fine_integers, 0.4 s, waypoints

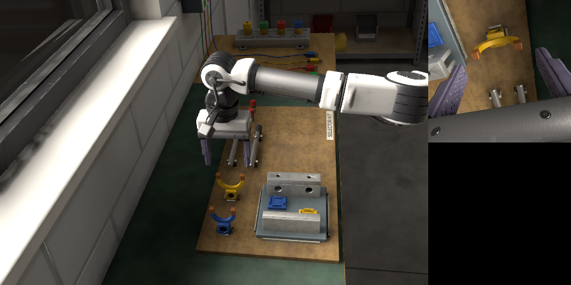R 778 305 125, 0 1 -100, 100 4 0, 79. Camera 548 1147 782, 24 -79 -57, -97 -23 -9
77766,30485,12472,-21708,-22668,-99,7900

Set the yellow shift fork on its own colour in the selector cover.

77424,30886,7557,-21711,-22660,-88,7900
